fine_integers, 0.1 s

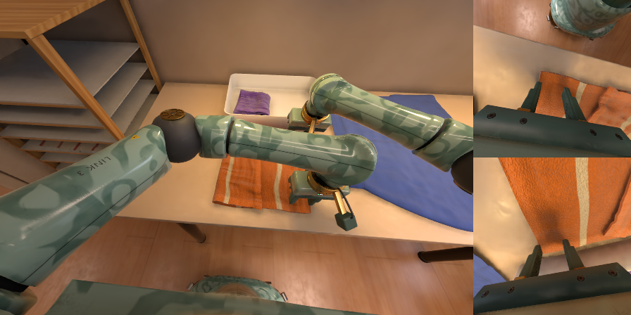R 628 -168 28, 26 5 -96, -1 100 5, 41. L 390 -154 28, 3 3 -100, -3 100 3, 41. Base. Head 5 55. Camera 212 6 462, 57 5 -82, 9 -100 0
62786,-16778,2806,-63,28729,672,4099,39010,-15419,2752,-501,31091,435,4099,0,0,0,886,9608

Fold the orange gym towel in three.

62791,-16730,2161,-70,28732,670,4099,39006,-15434,2122,-502,31093,432,4099,-1,7,-2,888,9607
